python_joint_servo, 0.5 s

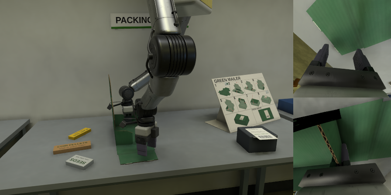R joints 17 10 -62 59 23 -61 10, 347 -77 825, -1 -1 -100, 63 -78 0, 3. L joints -27 28 -41 95 1 -58 46, 80 202 846, -1 0 -100, -2 -100 0, 70. Torso joints 679. Base. Camera -283 891 1245, 45 -86 -24, -89 -46 -3
right.servo_j([0.298, 0.175, -1.087, 1.031, 0.400, -1.064, 0.181])
right.gripper.move(0.003)
left.servo_j([-0.470, 0.482, -0.713, 1.657, 0.022, -1.004, 0.807])
left.gripper.move(0.070)
torso.move(0.679)
base.move(0.000, 0.000, 0.000)

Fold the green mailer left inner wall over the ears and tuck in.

right.servo_j([0.295, 0.175, -1.087, 1.023, 0.399, -1.050, 0.179])
right.gripper.move(0.000)
left.servo_j([-0.623, 0.451, -0.418, 1.614, 0.114, -0.869, 1.154])
